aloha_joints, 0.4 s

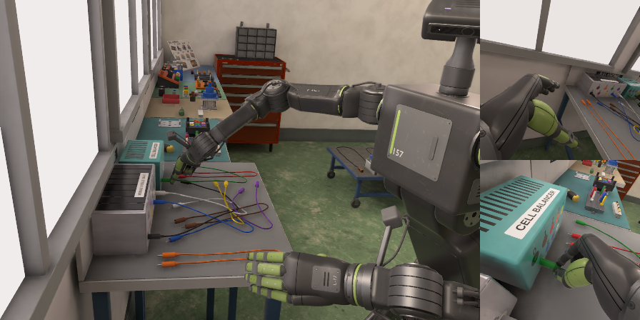R joints 84 58 -114 72 -132 69 -30, 548 -568 36, 43 -13 -89, -27 -96 1, 0, tips 14 41 124, 16 55 126, 7 45 63, -10 42 56, -22 41 51. L joints 31 49 -26 99 101 -43 13, 525 161 191, -2 -85 -53, -96 17 -24, 96, tips 15 12 123, 21 -106 124, 4 -106 125, -13 -107 122, -28 -104 102. Torso joints 458. Base. Camera 833 654 602, -37 -86 -36, -92 38 6
[0.544, 0.862, -0.457, 1.721, 1.770, -0.751, 0.234, 1.00, 0.015, 0.012, 0.123, 0.021, -0.106, 0.124, 0.004, -0.106, 0.125, -0.013, -0.107, 0.122, -0.028, -0.104, 0.102, 1.471, 1.007, -1.989, 1.255, -2.312, 1.211, -0.532, 0.00, 0.014, 0.041, 0.124, 0.016, 0.055, 0.126, 0.007, 0.045, 0.063, -0.010, 0.042, 0.056, -0.022, 0.041, 0.051, 0.458, 0.000, 0.000, 0.000]

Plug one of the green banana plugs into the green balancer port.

[0.545, 0.860, -0.458, 1.717, 1.770, -0.752, 0.232, 1.00, 0.015, 0.012, 0.123, 0.021, -0.106, 0.124, 0.004, -0.106, 0.125, -0.013, -0.107, 0.122, -0.028, -0.104, 0.102, 1.469, 0.986, -1.983, 1.229, -2.309, 1.197, -0.542, 0.00, 0.018, 0.067, 0.111, 0.022, 0.024, 0.110, 0.007, 0.045, 0.063, -0.010, 0.044, 0.056, -0.021, 0.041, 0.052, 0.458, 0.000, 0.000, 0.000]
